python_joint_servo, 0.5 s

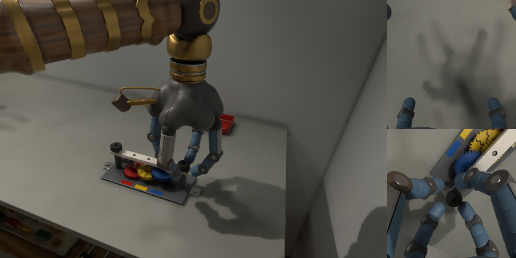R joints 80 24 -48 81 18 -97 -25, 497 -666 74, 0 1 -100, 99 -11 0, 36, tips 0 -28 179, 27 -9 179, 0 28 179, -28 0 179. L joints 79 12 -85 98 59 -98 30, 515 75 135, -13 -71 -69, -94 -12 31, 195, tips 0 110 179, 110 0 179, 0 -110 179, -110 0 179. Torso joints 524. Base. Camera 143 -796 374, 82 26 -50, 34 -94 6
right.servo_j([1.389, 0.418, -0.843, 1.419, 0.315, -1.701, -0.437])
right.gripper.move(0.036)
right.move_thumb(0.000, -0.028, 0.179)
right.move_index(0.027, -0.009, 0.179)
right.move_middle(0.000, 0.028, 0.179)
right.move_ring(-0.028, 0.000, 0.179)
left.servo_j([1.372, 0.202, -1.475, 1.714, 1.027, -1.716, 0.518])
left.gripper.move(0.195)
left.move_thumb(0.000, 0.110, 0.179)
left.move_index(0.110, 0.000, 0.179)
left.move_middle(0.000, -0.110, 0.179)
left.move_ring(-0.110, 0.000, 0.179)
torso.move(0.524)
base.move(0.000, 0.000, 0.000)

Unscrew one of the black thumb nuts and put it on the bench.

right.servo_j([1.258, 0.374, -0.640, 1.415, 0.233, -1.715, 0.496])
right.move_thumb(0.000, -0.029, 0.179)
right.move_index(0.027, 0.002, 0.179)
left.servo_j([1.374, 0.202, -1.476, 1.715, 1.026, -1.717, 0.518])
base.move(0.000, 0.000, 0.001)
